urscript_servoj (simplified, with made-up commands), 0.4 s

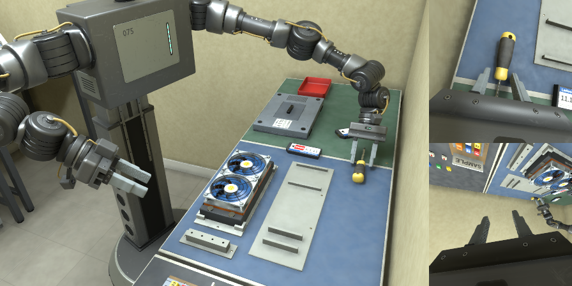R joints 99 83 -101 131 -32 -7 80, 497 -323 264, 62 53 -57, -73 66 -18, 50. L joints 75 31 -106 33 -47 43 -146, 679 358 15, 19 -54 -82, -95 -32 -1, 44. Torso joints 757. Base. Camera 1023 -608 717, -61 58 -54, 72 69 -7
right: servoj([1.7194, 1.4478, -1.7702, 2.2824, -0.5608, -0.1137, 1.4003])
right: rq_move(140)
left: servoj([1.3143, 0.5440, -1.8449, 0.5696, -0.8187, 0.7509, -2.5520])
left: rq_move(152)
set_torso([0.757])
set_base([0.000, 0.000, 0.0000])

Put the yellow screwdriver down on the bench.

right: servoj([1.7195, 1.4483, -1.7701, 2.2834, -0.5610, -0.1141, 1.4004])
left: servoj([1.3680, 0.6042, -1.8031, 0.6866, -0.8760, 0.6893, -2.5406])
set_base([0.000, 0.000, 0.0001])
